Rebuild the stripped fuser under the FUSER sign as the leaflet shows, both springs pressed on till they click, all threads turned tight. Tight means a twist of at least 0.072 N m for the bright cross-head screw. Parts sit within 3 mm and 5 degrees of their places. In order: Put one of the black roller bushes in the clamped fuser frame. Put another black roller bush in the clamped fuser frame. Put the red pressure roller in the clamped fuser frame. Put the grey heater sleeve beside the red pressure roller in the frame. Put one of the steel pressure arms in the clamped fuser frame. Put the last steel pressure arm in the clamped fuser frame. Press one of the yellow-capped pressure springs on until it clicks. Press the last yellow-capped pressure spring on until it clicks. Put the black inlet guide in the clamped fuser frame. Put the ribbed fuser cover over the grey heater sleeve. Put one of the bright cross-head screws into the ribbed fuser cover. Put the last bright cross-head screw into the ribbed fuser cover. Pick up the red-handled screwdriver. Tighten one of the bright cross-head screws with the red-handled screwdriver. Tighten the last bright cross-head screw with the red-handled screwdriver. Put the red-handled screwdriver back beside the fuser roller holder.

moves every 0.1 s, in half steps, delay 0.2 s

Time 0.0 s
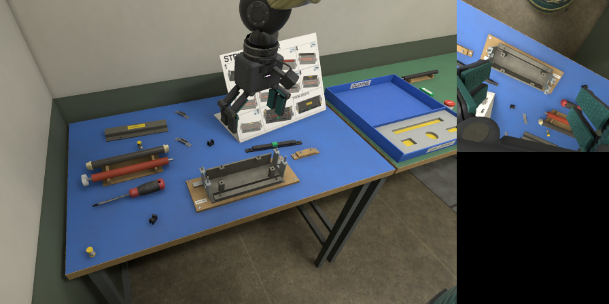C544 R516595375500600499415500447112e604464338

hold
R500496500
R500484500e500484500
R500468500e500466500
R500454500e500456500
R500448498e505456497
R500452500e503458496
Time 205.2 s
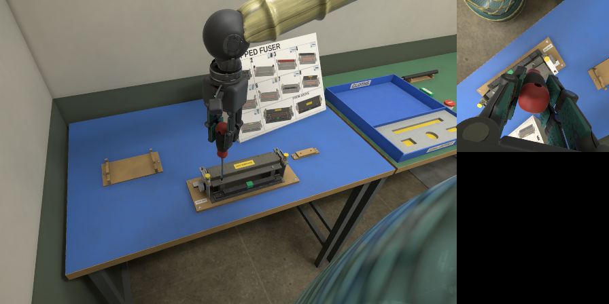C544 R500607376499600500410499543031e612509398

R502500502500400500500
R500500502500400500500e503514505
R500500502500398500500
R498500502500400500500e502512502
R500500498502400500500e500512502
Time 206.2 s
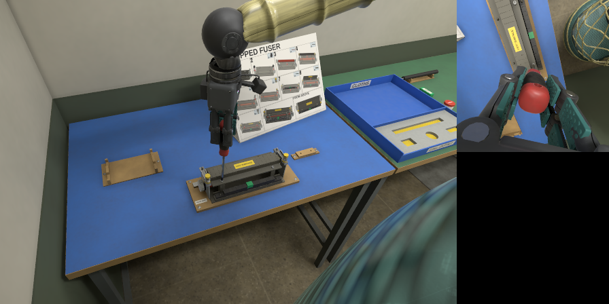C544 R499607378500600500489500401031e613516400

R496498499500398500500
R496500497500398500500e499512504
R496500497500400500500
R498500498500400500500
R498500498500398500500e502510502
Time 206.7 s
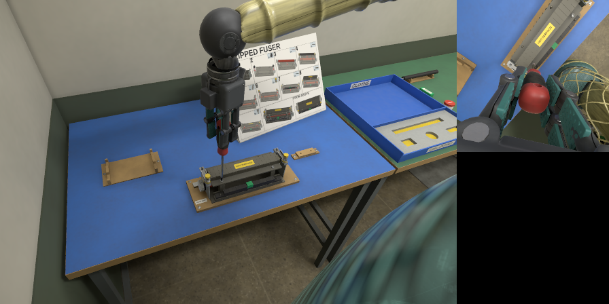C544 R499607378500600500575500434031e613519401

R499498496500400500500
R499500496500400500500e504512503
R499498496500400500500
R499500496500398500500e504510503
R499500496500400500500
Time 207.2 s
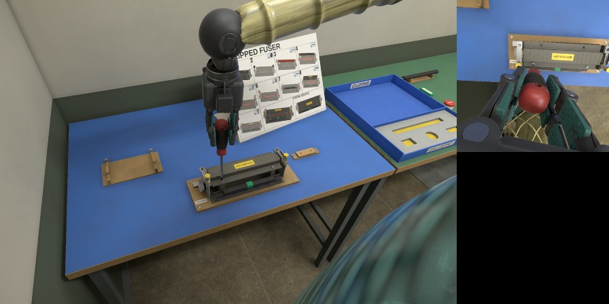C544 R499607377500600500597500523031e613521401

R500500498500400500500e502512502
R500502500498434500500
R500508500
R500508498500530500500
R498506500500574500500e500498500
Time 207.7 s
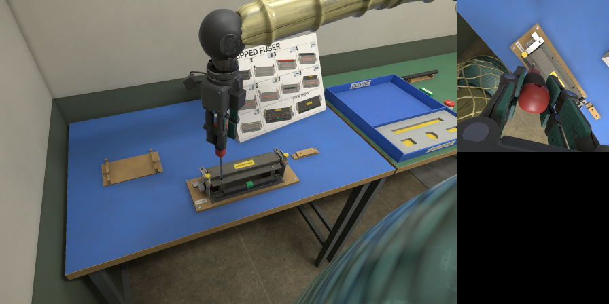C544 R499607377500600500553500585031e613524402

R498506502498598500500
R497506504498602500500e500496500
R500506500500602500500
R500506500500604500500e504494499
R500506500500604500500
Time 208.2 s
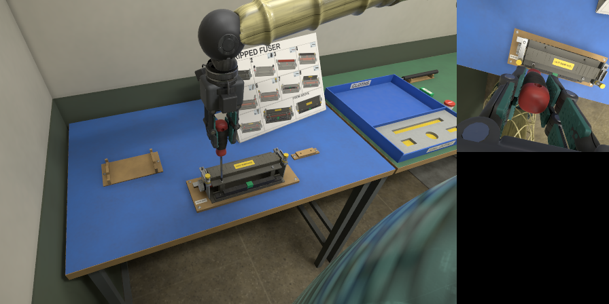C544 R498607377500600499596500527031e613522402

R500506500500604500500e502498500
R500506500500602500500
R504506501500604502500
R504506501500604502500e505496497
R502506500500604500500
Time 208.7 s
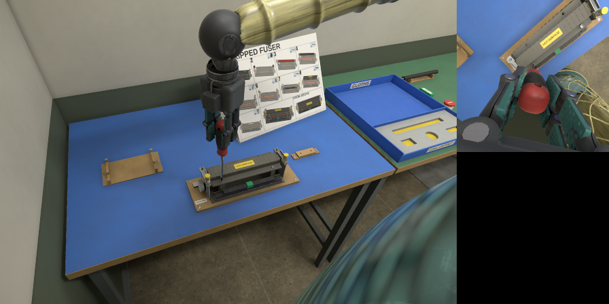C544 R499607377500600500578500437031e612520401

R502506502498602500500e498494498
R502506500498602500500e498496498
R502506498500604500500
R500506498500604498500e498490500
R501506496500604498500
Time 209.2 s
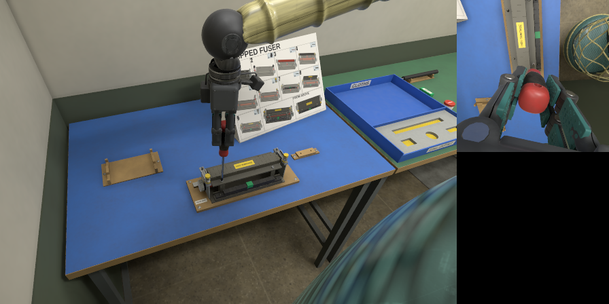C544 R499607378499600499493499400031e614518400

R503506496500602500500e498494498
R503506496500602500500
R500506500498602500500e494492499
R500506498498604500500
R500506498498604500500e496490497
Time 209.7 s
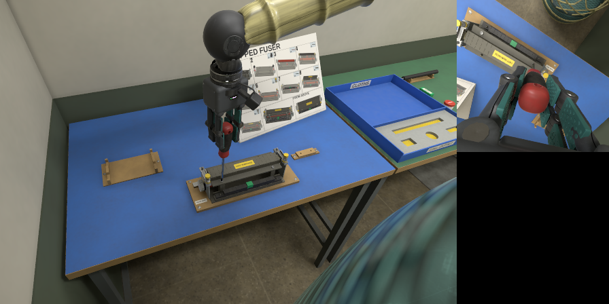C544 R500607377499600500414499448031e613514399

R500504498498602500500e492494498
R500504498498604500500
R496504499498604498500e488488500
R497504495500578498500
R498504498500536498500
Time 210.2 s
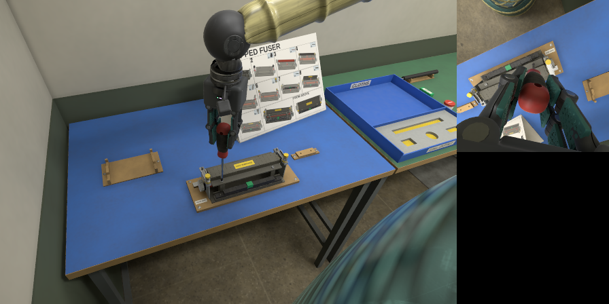C544 R500607377499600500409499541031e612511398

hold
hold
hold
R500500498
R502496498500494500500
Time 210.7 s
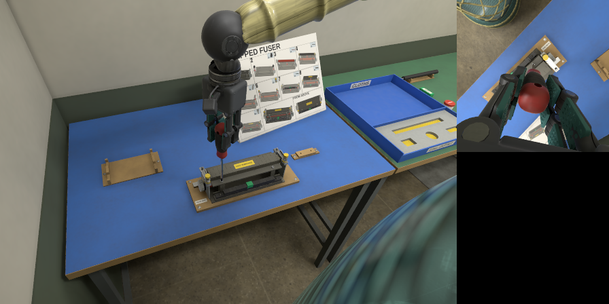C544 R499607376499600500422500562031e611510398

R502496502498458500500e506508501
R502496502498420500500
R502500500500402500500e502514502
R498500498502400498500e503518507
R498500502500398498500
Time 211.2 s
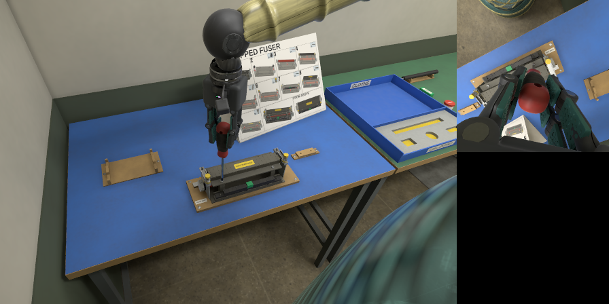C544 R500607377499600499403499526031e612511398

R502500502500398500500
R500498502500400500500e505512503
R500498502500400500500
R496500501500400498500e499514506
R498500502500398500500
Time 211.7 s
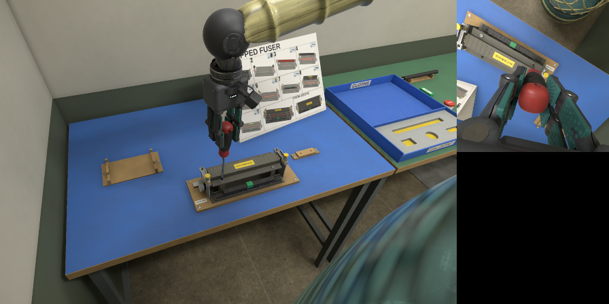C544 R500607377500600500423499436031e613515399

R498500502500400500500
R498498500500400500500e501512504
R498500498502398500500
R496500499500398500500
R496498497500400500500e502508502
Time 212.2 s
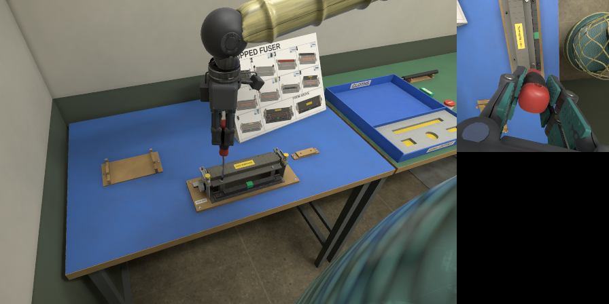C544 R499607378500600500508500400031e613518400

R496500497500398500500
R498500500500398500500e501516504
R498498498500400500500
R498500498500400500500
R496500497500400500500e500508502
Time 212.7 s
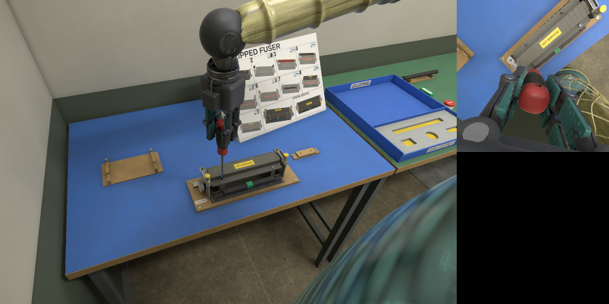C544 R499607378500600500587500450031e613520401

R497498495500400500500
R499498496500400500500e504512503
R501500496500398500500
R501502496500398500500e504510503
R501498496500400500500
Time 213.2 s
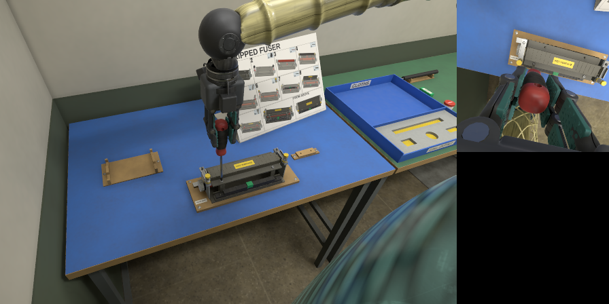C544 R498607377500600500591500541031e613522402

R501502496500434500500
R500508498
R498508502498530500500e500508502
R498506502498578500500e500506502
R497506504498600500500
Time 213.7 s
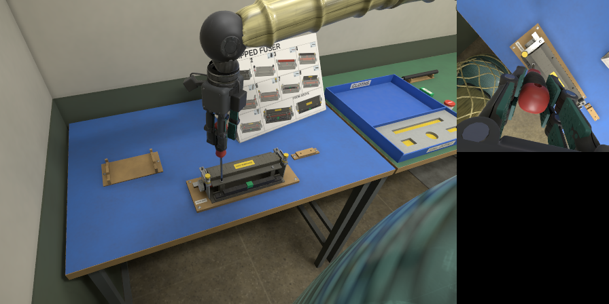C544 R499607376500600501556500583031e613523402

R498506500500606500500
R500506500500606500500e502494498
R500506500500604500500
R504506501500606502500e500502498
R500506500500606500500
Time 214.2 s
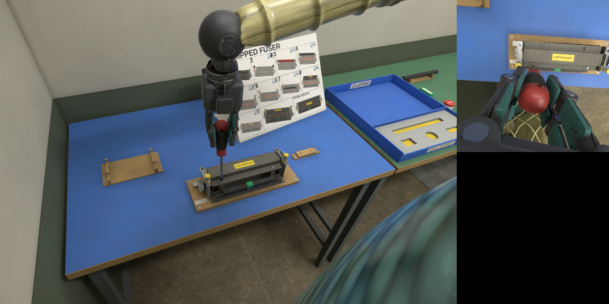C544 R498607377500600500600500505031e613522402

R501506504498606500500e502494498
R502506502498604500500
R502506500500604500500e500496498
R504506499500606500500
R502506498500608500500e498492498
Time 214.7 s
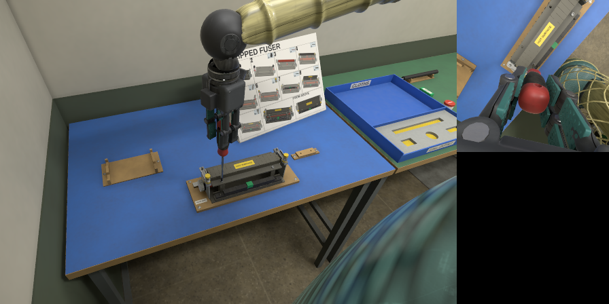C544 R499607378500600499560500420031e613520401

R500506498500604498500e496496501
R500506498500604498500
R502506500498604500500e498492498
R502506498500598500500
R502506498500566500500
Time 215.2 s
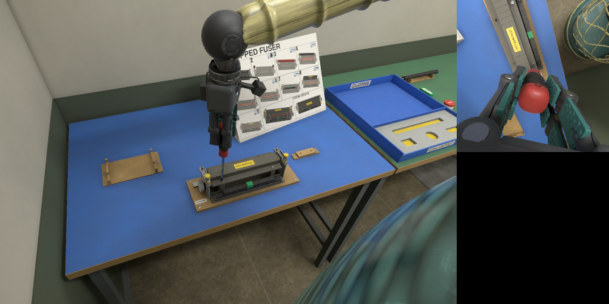C544 R499607377500600500468500405031e613518400

hold
hold
hold
R498502498500498498500e499508504
R498498500500492498500e502504502
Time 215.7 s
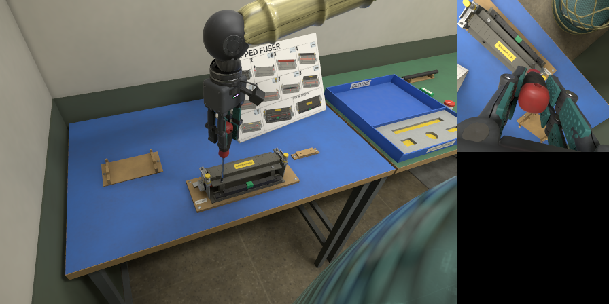C544 R500607377499600500436499423031e613516400

R500488502498496500500
R500476500500504502500
R488472500504498503500
R473478503505484505500
R440486504507472508500
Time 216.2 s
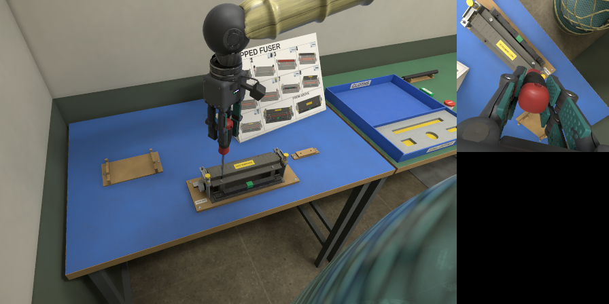C544 R500604377499600500437499422031e614516399

R415494505508466512500e436492513
R395500505507462514500e423502519
R387506503507458516500e417504517
R382510498507458516500e413510516
R383514494505460517500
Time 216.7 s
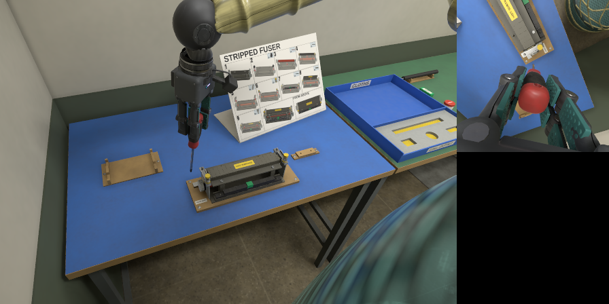C544 R479602378489599504463500407031e601513402

R385520492503462517500
R388526491502462519500e420526510
R388534487500460518500e422544512
R391540483500458518500e426552511
R400552481498458518500e432562510
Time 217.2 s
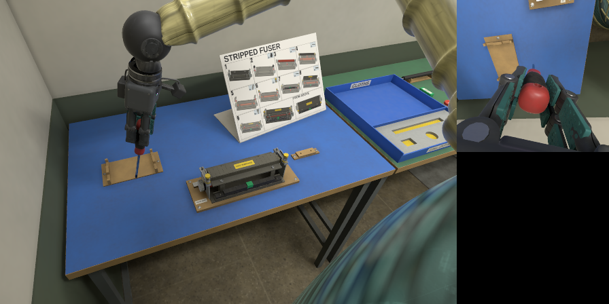C544 R448608376474597500500500400031e577517405

R412562480496460518507
R442562486497466516500
R467556491498474512500
R487542495498486508500e493540505
R500532498e503528505
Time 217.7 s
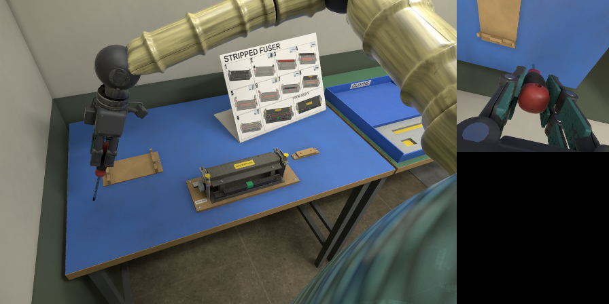C544 R426623372464592486535500407031e559532407

R518526504503500496500e504508501
R530522512504500489500e506498501
R536524514505500487500
R536524516505500487500
R536530514505500487500
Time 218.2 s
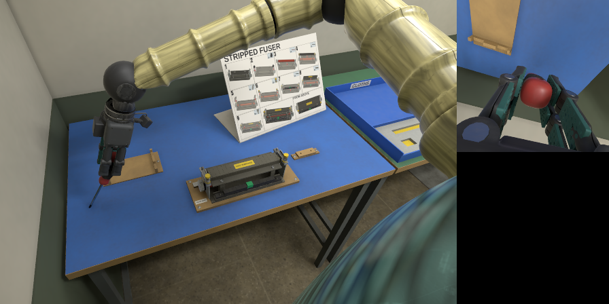C544 R429631373467593486539500408032e559538408

R531530509507502487500
R527534508507502485500e490500498
R525534509505500485500
R525538509505500487500
R522540511505500487500
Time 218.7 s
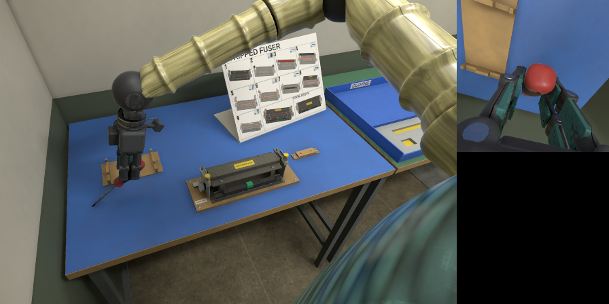C544 R438639376478597491539500408032e559537408

R519542508505500487500e476508497
R517544506505500487500e472512496
R514544503507500487500e470514496
R512542502507500487500e468514495
R509544504505500487500e466518495
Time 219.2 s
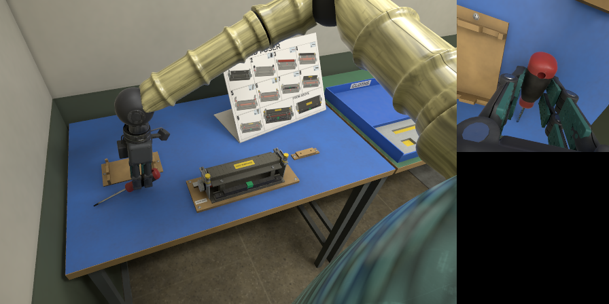C544 R443651379490599495539499408032e554539407

R504542501505498487500
R504528501
R500508498
hold
hold
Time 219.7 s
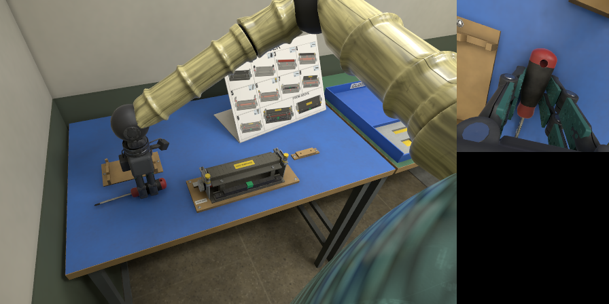C544 R445661379499600499539499408032e546543406

R500502500500500498514
hold
hold
hold
hold
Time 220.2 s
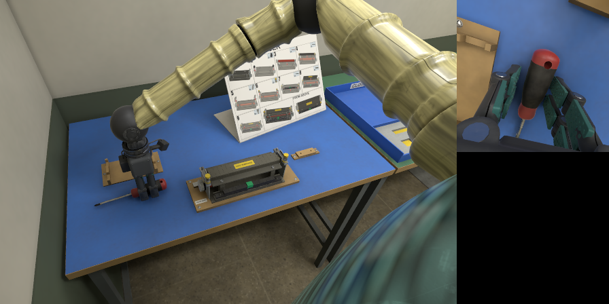C544 R445661379500600500539500408046e546543406

hold
R500486500
R500472500
R500450500e516476501
R500432498e518466500
R500420498e519456498
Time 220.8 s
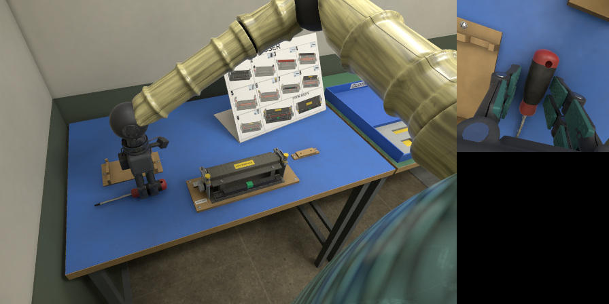C544 R445658379500600500539500408046e546540406

R498416500e521458498
R500416500e517456495
R502426500e517460495
R500446498e513472497
R498466498e505482497
